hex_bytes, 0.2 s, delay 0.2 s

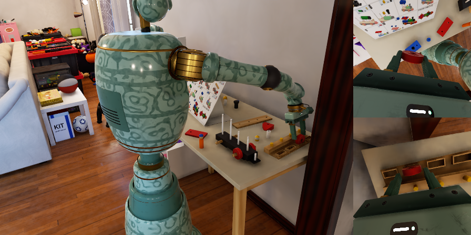R 545 657 1123, 14 97 -22, -84 0 -55, 59. L -77 398 1519, 25 97 -5, -19 0 -98, 51. Base. Camera 711, -3 43 90, 100 6 0

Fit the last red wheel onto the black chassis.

8017FF863800800800770800800800800800800A09800800800
